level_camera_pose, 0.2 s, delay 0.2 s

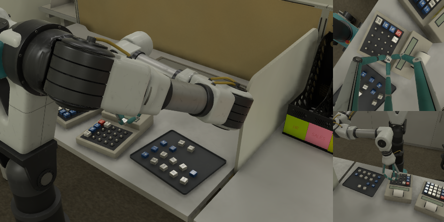R -135 740 1075, -18 98 11, 51 0 86, 19, tips 0 -16 199, 15 8 199, -14 7 199. Camera 821, 1 55 84, 100 -1 0
R466685519482598511551500586019t500500500i500500500m500500500

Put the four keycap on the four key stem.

R449690520475596515551500586004t500501499i495498499m505499499
